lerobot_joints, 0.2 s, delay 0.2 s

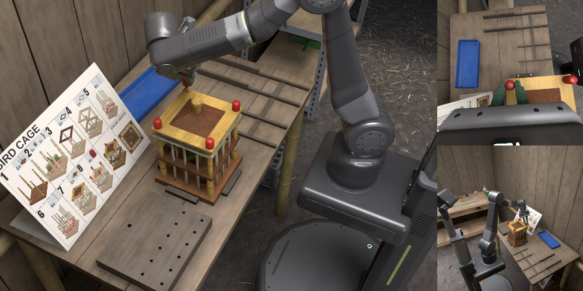R joints -26 31 82 -22 79 -57, 536 79 234, 0 -41 -91, -100 0 0, 20. Torso joints 466. Base. Camera 10 929 1081, 30 -60 -75, -89 -45 0
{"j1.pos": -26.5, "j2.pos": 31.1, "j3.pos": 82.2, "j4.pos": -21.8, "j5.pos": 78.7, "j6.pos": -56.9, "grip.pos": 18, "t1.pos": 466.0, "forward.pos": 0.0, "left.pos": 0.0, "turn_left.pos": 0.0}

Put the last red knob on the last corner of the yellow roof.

{"j1.pos": -26.5, "j2.pos": 32.2, "j3.pos": 83.5, "j4.pos": -22.0, "j5.pos": 76.5, "j6.pos": -56.0, "grip.pos": 0, "t1.pos": 466.0, "forward.pos": 0.0, "left.pos": -0.1, "turn_left.pos": 0.0}
